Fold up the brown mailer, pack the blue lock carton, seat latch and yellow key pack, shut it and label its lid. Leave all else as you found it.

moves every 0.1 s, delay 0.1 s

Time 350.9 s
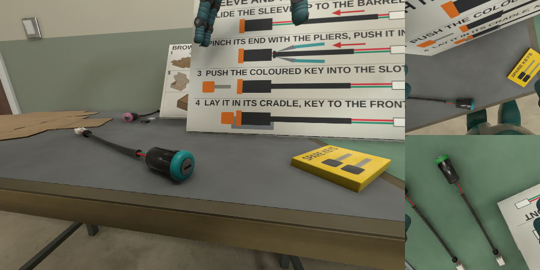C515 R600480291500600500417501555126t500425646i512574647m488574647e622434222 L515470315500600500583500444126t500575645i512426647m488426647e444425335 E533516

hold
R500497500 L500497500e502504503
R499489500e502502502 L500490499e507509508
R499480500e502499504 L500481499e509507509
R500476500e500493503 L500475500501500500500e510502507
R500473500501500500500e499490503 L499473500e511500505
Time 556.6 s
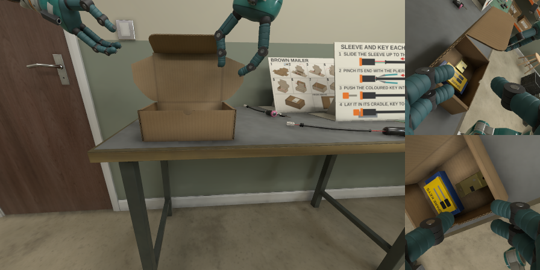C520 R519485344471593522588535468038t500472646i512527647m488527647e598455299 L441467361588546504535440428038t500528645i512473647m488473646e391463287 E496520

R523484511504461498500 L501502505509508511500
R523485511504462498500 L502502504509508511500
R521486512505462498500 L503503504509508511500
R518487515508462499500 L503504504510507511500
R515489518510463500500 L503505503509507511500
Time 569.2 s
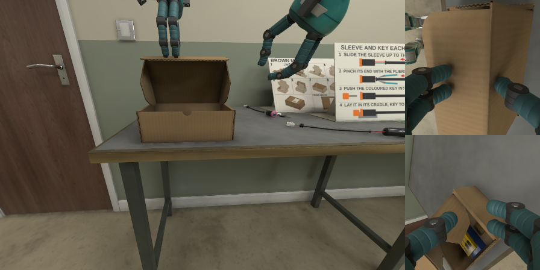C520 R541486345463572558544569442030t500476645i512522647m488523647e624460276 L483479350499599487501513599044t500532645i512471646m488471646e438436300 E496520

R508494502492506529500 L500505498507500500500
R507496502493505525500 L499509495515500500500
R505497502494504522500 L499511493519500500500
R504498501496503515500 L499515493521500500500
R502499501 L500519493522500500500
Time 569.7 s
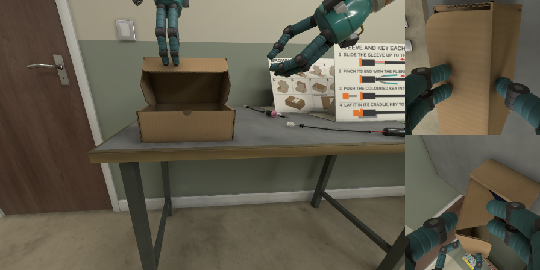C520 R544483345437555554502571430030t500476645i512522647m488523647e632459261 L483483348499599510501490599045t500532645i512470646m488470646e426435298 E496520

R500500501 L500522494519500499500
L500523496515500499500
L500524498512500500500
L501523499511501500500
L500523498511501500500
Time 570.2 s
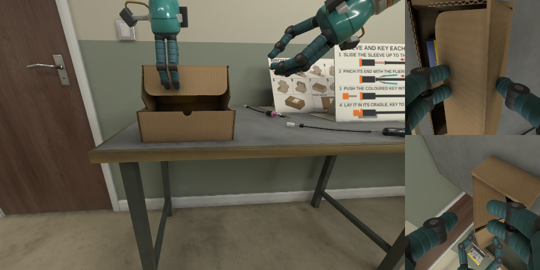C520 R544483346436554554500571429030t500476645i512522647m488523647e633459260 L483495346500591542500458591046t500533645i512469646m488470646e413437295 E496520

L499523497512500501500e495507500
L499517498509500501500e497504500
Le499501500
hold
hold
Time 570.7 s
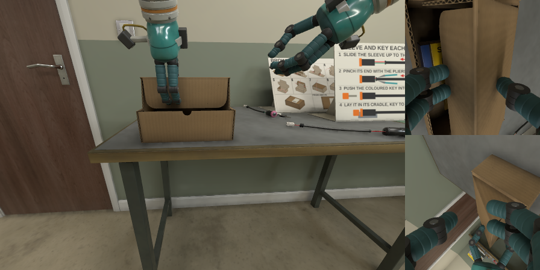C520 R544483346436554554500571429030t500476645i512522647m488523647e633459260 L483501345501585553501447585047t500533645i512468646m488470646e411439295 E496520

hold
hold
L502505499491496500500
L504509496481493499500
L503510495474495499500
L502509495471498499500
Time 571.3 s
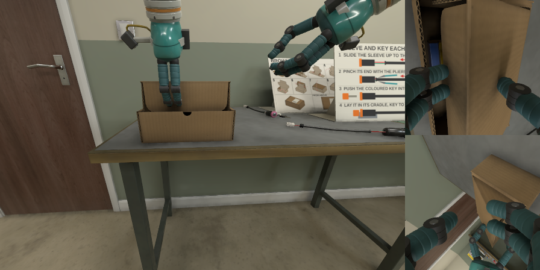C520 R544483346436554554500571429030t500476645i512522647m488523647e633459260 L484502344499591542496458591049t500534645i512468647m488468647e414440296 E496520

L502510496469500498500
L501511497471500497500
L501509497481500498500
Lt500501500i500497500m500497500
L501501498498501500500t500502500i500496500m500495500
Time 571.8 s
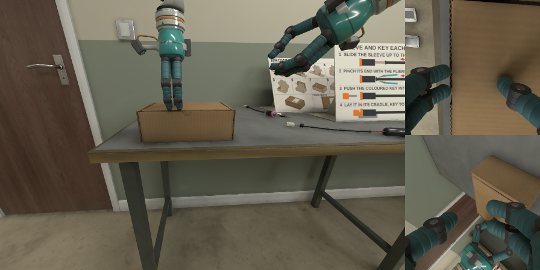C520 R544483346436554554500571429030t500476645i512522647m488523647e633459260 L484507341501600497493503600047t500534645i512469646m488470646e422446300 E496520

Lt500503500i500496500
hold
hold
L501503500
L500505500
L500506500
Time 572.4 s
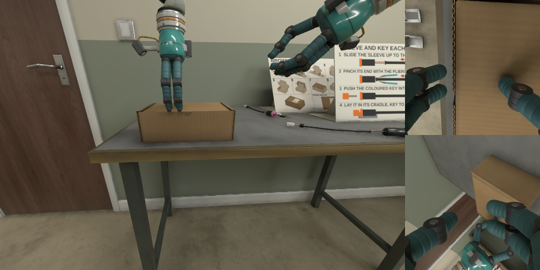C520 R544483346436554554500571429030t500476645i512522647m488523647e633459260 L484507341500600495494505600053t500536645i512465646m488465646e423446300 E496520

L500505500
L500506500
L500507500t500502501
hold
hold
